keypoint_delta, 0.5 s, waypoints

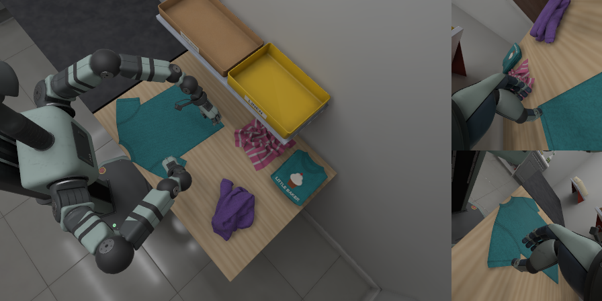R -164 1022 258, -1 100 0, -52 -1 85, 36, tips 13 15 104, 17 64 105, 4 63 105, -10 64 102. L -13 1030 493, 5 100 4, -82 1 58, 36, tips 13 -15 104, 18 -64 105, 4 -64 105, -10 -64 102. Base. Camera 1963, 5 95 32, 100 -6 0

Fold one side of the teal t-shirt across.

R498588502500501499495499506t500500500i500501500m500500500r500500500 L532585527499501493503498484t500500500i500500500m500499500r500500500 B500500500
